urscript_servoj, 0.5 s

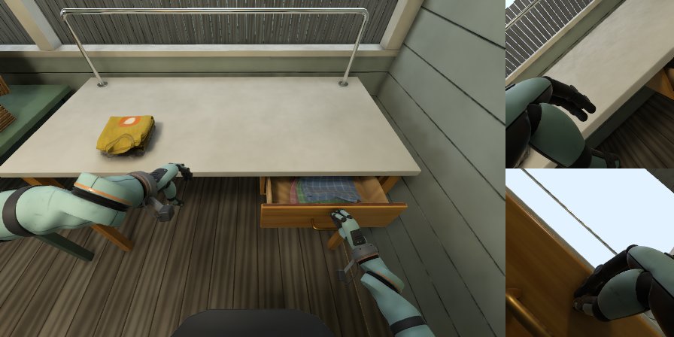R joints -12 22 -9 100 -9 19 18, 434 -252 775, 79 21 -57, 55 15 82, 0, tips 13 35 104, 18 43 105, 4 38 103. L joints 49 73 -51 143 55 -83 106, 415 164 952, 15 -19 -97, -98 11 -18, 52, tips 13 -7 105, 18 -72 105, 3 -72 105. Torso joints 243. Base. Head 0 43. Camera 137 1 1364, 64 0 -77, 0 -100 0
servoj([-0.2113, 0.3862, -0.1609, 1.7463, -0.1536, 0.3243, 0.3074]) # right
rq_move(255) # right
set_thumb([0.013, 0.035, 0.104]) # right
set_index([0.018, 0.043, 0.105]) # right
set_middle([0.004, 0.038, 0.103]) # right
servoj([0.8527, 1.2694, -0.8970, 2.5032, 0.9545, -1.4402, 1.8552]) # left
rq_move(90) # left
set_thumb([0.013, -0.007, 0.105]) # left
set_index([0.018, -0.072, 0.105]) # left
set_middle([0.003, -0.072, 0.105]) # left
set_torso([0.243])
set_base([0.000, 0.000, 0.0000])
set_head([0.0000, 0.7514])

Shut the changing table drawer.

servoj([-0.0699, 0.3916, -0.1681, 1.6352, -0.1328, 0.2892, 0.3342]) # right
set_thumb([0.013, 0.039, 0.103]) # right
set_index([0.018, 0.042, 0.104]) # right
set_middle([0.003, 0.040, 0.104]) # right
servoj([0.8536, 1.2681, -0.8975, 2.5008, 0.9552, -1.4395, 1.8538]) # left
set_index([0.018, -0.071, 0.105]) # left
set_base([0.000, 0.000, -0.0001])
set_head([-0.0026, 0.7518])
